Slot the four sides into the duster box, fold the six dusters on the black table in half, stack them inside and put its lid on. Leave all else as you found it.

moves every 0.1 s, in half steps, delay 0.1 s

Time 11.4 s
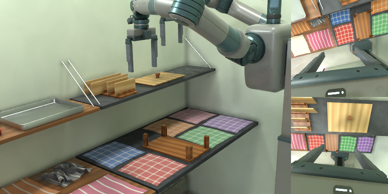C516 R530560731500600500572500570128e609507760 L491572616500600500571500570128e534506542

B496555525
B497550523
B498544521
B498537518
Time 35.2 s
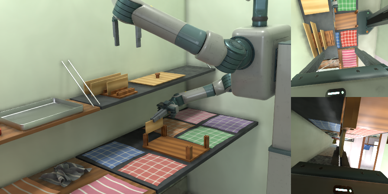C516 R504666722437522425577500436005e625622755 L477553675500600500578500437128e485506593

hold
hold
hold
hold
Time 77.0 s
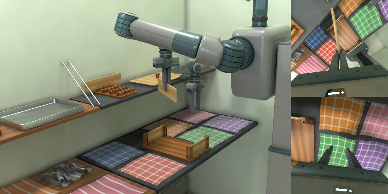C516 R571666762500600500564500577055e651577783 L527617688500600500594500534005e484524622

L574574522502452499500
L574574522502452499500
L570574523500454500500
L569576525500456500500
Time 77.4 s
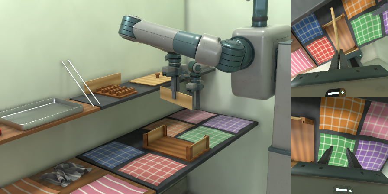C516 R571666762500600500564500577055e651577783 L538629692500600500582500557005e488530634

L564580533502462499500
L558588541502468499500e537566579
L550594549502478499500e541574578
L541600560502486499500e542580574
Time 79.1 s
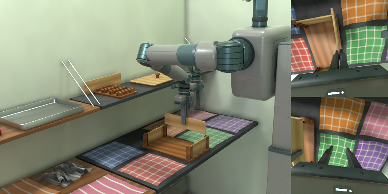C516 R571666762500600500564500577055e651577783 L550671718500600500565500576005e503561660

L499500498
L501504498
L501506498500498500500
L501510498
L499508498
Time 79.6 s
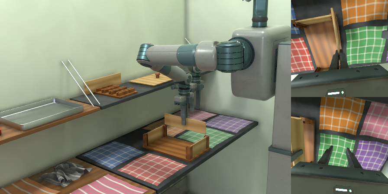C516 R571666762500600500564500577055e651577783 L550673718500600500565500576005e503562660

L499506498
hold
hold
hold
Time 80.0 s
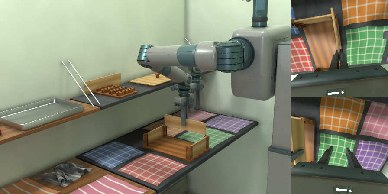C516 R571666762500600500564500577055e651577783 L550674718500600500565500576005e503563661

hold
hold
hold
L499498498
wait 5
L501500498
hold
L501502496
L499502496
L499504496
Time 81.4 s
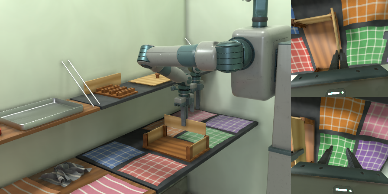C516 R571666762500600500564500577055e651577783 L550674718500600500565500576005e503564661

hold
L499504498
L499504498
L499498498500500500500
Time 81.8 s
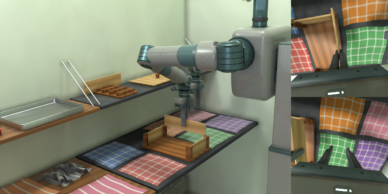C516 R571666762500600500564500577055e651577783 L550675718500600501565500576005e504564661

hold
hold
hold
hold
hold
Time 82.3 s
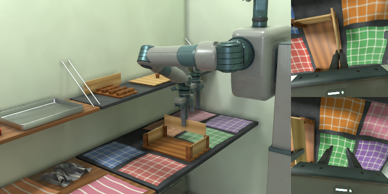C516 R571666762500600500564500577055e651577783 L550674718500600501565500576005e503564661

hold
L501498498498500501500
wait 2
L501498496
L501500496
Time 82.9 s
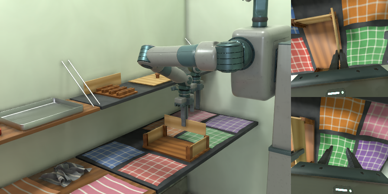C516 R571666762500600500564500577055e651577783 L550674718499600500565501576005e504564661

L501502496
L501502496499500498500
L501504496
L501504498
L501504498
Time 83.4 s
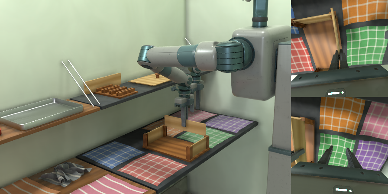C516 R571666762500600500564500577055e651577783 L550675718500600499565500576005e504565661

L501504498
hold
L501504496
hold
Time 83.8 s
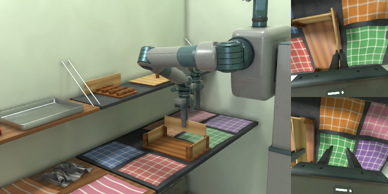C516 R571666762500600500564500577055e651577783 L550676718500600499565500576005e504565661

L499504498
L499502498
L499502498
hold
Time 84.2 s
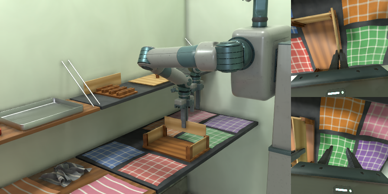C516 R571666762500600500564500577055e651577783 L550677718500600499565500576005e504566661

hold
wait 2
L499502498
L501506498
L501510498
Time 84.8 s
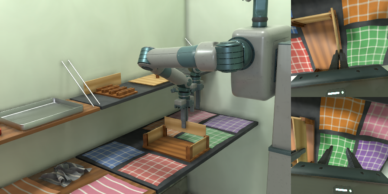C516 R571666762500600500564500577055e651577783 L550677718500600499565500576005e504566661

L501512498
L499514496
L499514496
L499514496
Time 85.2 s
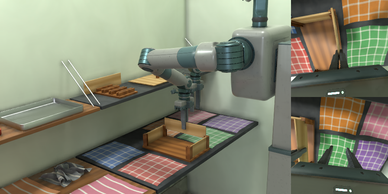C516 R571666762500600500564500577055e651577783 L550679718500600499565500576005e505568661

L501512498
L501512498
L501512498
L499514498
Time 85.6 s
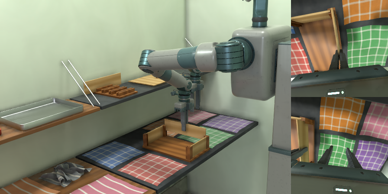C516 R571666762500600500564500577055e651577783 L550682718500600499565500576005e505570661

L499514498
L499514498
L501512498
L501512498
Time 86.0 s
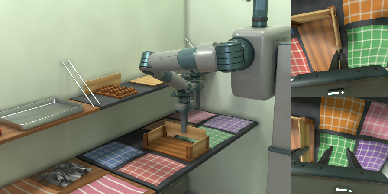C516 R571666762500600500564500577055e651577783 L550684718500600499565500576005e505572661

L501512498
L499514496
L499514496502500501500
L499514496
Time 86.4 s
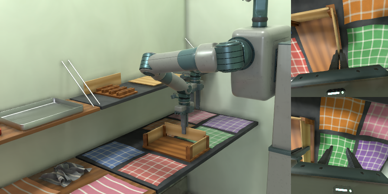C516 R571666762500600500564500577055e651577783 L550687718500600499565500576005e506574661

L501512498e508508506
L501512498
L501512498
L499514498
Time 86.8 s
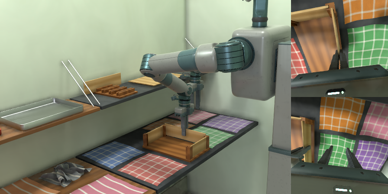C516 R571666762500600500564500577055e651577783 L550689718500600500565500576005e506575662

L501514498
L501514498
L501512498
L499508498
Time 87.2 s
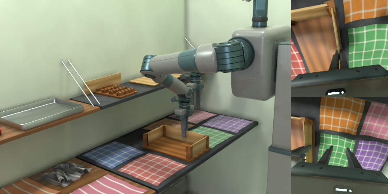C516 R571666762500600500564500577055e651577783 L550692718500600500565500576005e507577662

hold
hold
L499498498
hold
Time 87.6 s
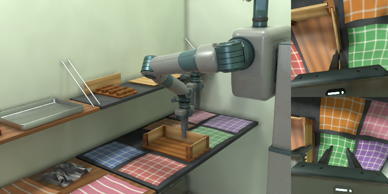C516 R571666761500600500564500577055e651577783 L550692718500600500565500576005e507577662

hold
hold
hold
L501498498
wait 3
L501498498500500500517
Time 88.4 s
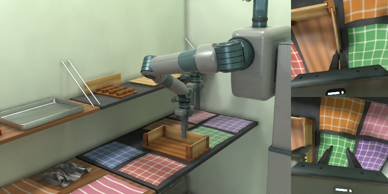C516 R571666762500600500564500577055e651577783 L550692718500600500565500576005e507577662

hold
hold
hold
L499498496
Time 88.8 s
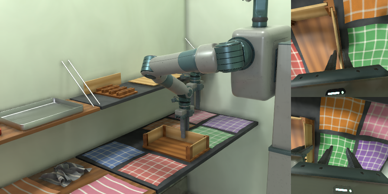C516 R571666762500600500564500577055e651577783 L551692718500600500565500576022e507577662

hold
hold
hold
L499470498500500500504
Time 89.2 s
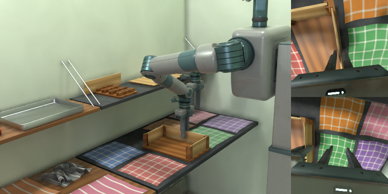C516 R571666762500600500564500577055e651577783 L550692717500600500565500576022e507577662

L499442498500500500508
L498416499
L499410498e482438494
L499428498e489450499
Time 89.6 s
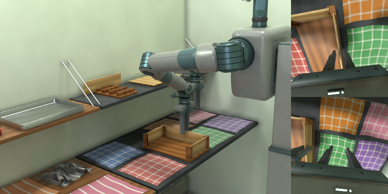C516 R571666762500600500564500577055e651577783 L550682718500600500565500576030e505570661

hold
hold
hold
hold
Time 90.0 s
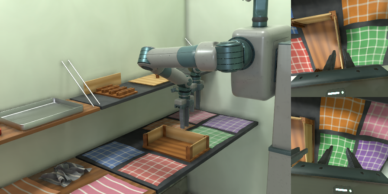C516 R571666762500600500564500577055e651577783 L550676718500600500565500576030e504566661

hold
L495476489500506500500
L489452480501512502500
L480420470502522501500
Re496504499 L474396463503528503500e464418464
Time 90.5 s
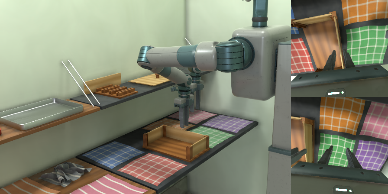C516 R571666762500600500564500577055e651577783 L549673716499600500567500574030e502561659

L468380459503532503500e462402456
L467374455501534504500
L467372453501534504500
L465374453501536504500
